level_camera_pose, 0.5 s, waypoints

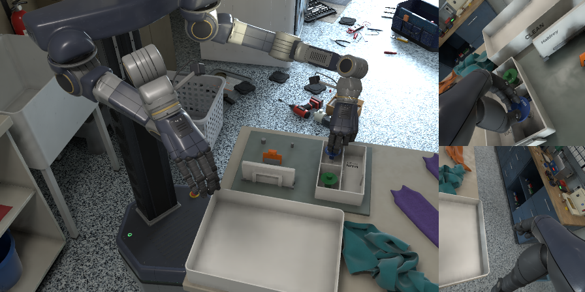R -84 634 606, 0 100 0, 63 0 -78, 96, tips 15 -12 123, 21 106 124, 4 106 125, -13 107 122, -28 104 102. L 291 887 925, -2 100 -3, 27 3 96, 6, tips 15 -36 124, 24 -59 125, 7 -56 125, -10 -43 56, -22 -42 51. Base. Camera 970, -4 68 73, 100 6 0
R479659402500600500563500422096t500500500i500500500m500500500r500500500l500500500 L573722481498600497527503596006t500500500i500500500m500500500r500500500l500500500 B500500500

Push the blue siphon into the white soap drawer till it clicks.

R479659402500600500562500422096 L573725481499600497527503596000t501488496i499507498m500506498r500501500
